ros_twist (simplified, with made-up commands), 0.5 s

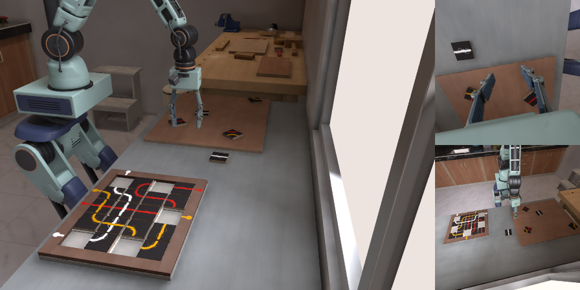R 447 -8 91, 0 0 -100, -100 -10 0, 70. Base. Camera 761 -1087 573, -17 88 -45, 98 19 2

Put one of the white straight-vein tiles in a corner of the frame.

twist: {linear: {x: -0.006, y: 0.236, z: -0.012}, angular: {x: 0.00, y: 0.00, z: 0.06}}
gripper: {position: 0.070}
cmd_vel: {linear: {x: 0.000, y: 0.000}, angular: {z: 0.000}}
